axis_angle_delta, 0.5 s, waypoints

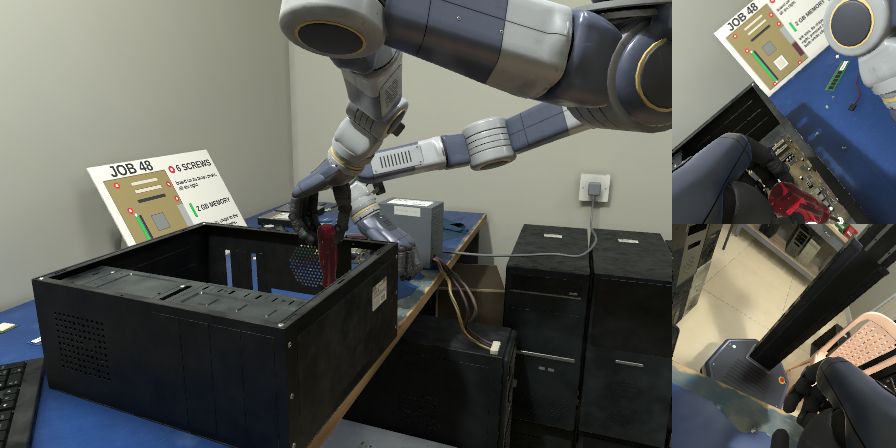R 483 -73 51, 0 0 -100, -100 2 0, 8, tips 18 31 106, 18 64 108, 6 44 74, -10 41 66, -21 39 60. L 512 117 187, -1 -8 -100, -100 2 0, 24, tips 16 -28 124, 21 -67 125, 4 -66 125, -13 -62 121, -28 -64 109. Base. Camera 33 822 411, 53 -81 -24, -84 -55 -2

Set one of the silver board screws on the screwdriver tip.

right position: 0.1 -0.1 0.0; rotation: -0.20 0.17 -0.96 0.6; gripper: 0.9; thumb: 0.0 -0.1 0.0; index: 0.1 0.0 0.0; middle: 0.0 0.0 0.0; ring: 0.0 0.0 0.0; little: 0.1 0.0 -0.1
left position: 0.2 0.1 -0.1; rotation: 0.01 -0.06 -1.00 38.3; gripper: 0.9; thumb: 0.3 -2.9 -1.1; index: -0.1 2.2 -0.8; middle: 0.0 1.0 -0.4; little: 0.0 0.0 0.0
base: 0.0 0.0 0.0
